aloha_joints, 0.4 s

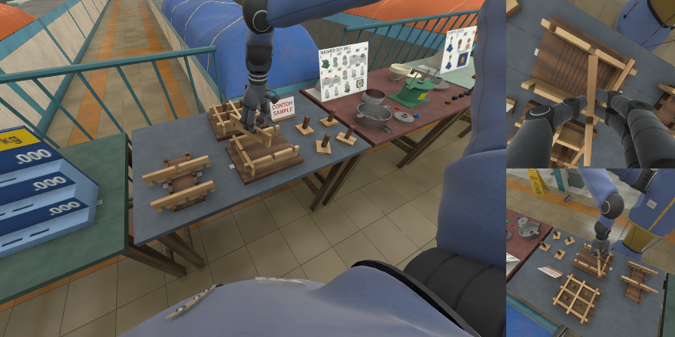R joints 123 30 -116 115 -69 21 41, 689 -101 183, 1 3 -100, -66 75 1, 8, tips 0 -16 175, 15 15 177, -15 15 178. Torso joints 586. Base. Camera 133 -15 597, 63 -9 -77, -14 -99 0
[2.145, 0.527, -2.018, 2.001, -1.208, 0.374, 0.720, 0.05, 0.000, -0.016, 0.175, 0.015, 0.015, 0.177, -0.015, 0.015, 0.178, 0.586, 0.000, 0.000, 0.000]

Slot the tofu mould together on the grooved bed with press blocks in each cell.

[2.170, 0.697, -2.069, 2.023, -1.267, 0.347, 0.902, 0.00, 0.000, 0.007, 0.164, 0.015, -0.004, 0.169, -0.015, -0.005, 0.169, 0.587, 0.000, 0.000, 0.000]
